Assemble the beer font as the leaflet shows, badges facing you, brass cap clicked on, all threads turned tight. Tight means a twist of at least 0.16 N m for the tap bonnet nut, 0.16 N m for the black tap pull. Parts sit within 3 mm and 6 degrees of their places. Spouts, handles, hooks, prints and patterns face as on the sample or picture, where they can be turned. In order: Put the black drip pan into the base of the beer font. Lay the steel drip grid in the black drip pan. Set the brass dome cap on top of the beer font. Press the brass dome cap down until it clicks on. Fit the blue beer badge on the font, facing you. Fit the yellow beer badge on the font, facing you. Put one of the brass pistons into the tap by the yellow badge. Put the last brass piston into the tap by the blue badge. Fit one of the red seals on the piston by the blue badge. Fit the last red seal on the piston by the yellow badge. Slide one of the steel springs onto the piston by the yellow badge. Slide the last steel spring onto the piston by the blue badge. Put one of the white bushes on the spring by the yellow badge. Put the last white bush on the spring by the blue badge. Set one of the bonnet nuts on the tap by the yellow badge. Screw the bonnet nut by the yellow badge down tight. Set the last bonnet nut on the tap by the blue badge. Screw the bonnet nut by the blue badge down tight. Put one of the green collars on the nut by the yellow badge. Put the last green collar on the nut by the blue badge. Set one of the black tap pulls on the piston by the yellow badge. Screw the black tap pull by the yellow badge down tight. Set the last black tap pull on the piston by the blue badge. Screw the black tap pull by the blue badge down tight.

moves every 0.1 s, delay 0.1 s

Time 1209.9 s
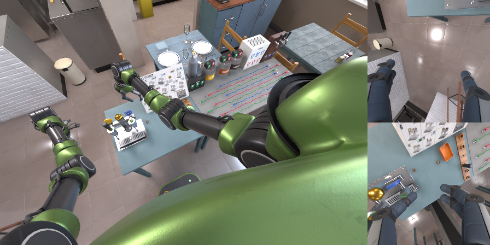C563 R428677378528596503596472509045t500468645i512531647m488531646e492622318 L329695331466588533536545418126t500575645i512426647m488426647e403633264 E473563

hold
hold
hold
hold
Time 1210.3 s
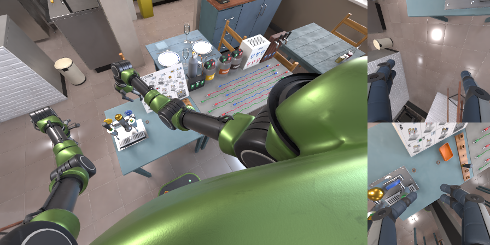C563 R428677378527596503596472509045t500468645i512531647m488531646e492622318 L329695331466588533536545418126t500575645i512426647m488426647e402633264 E473563

R501499499
hold
hold
E502500
E518500
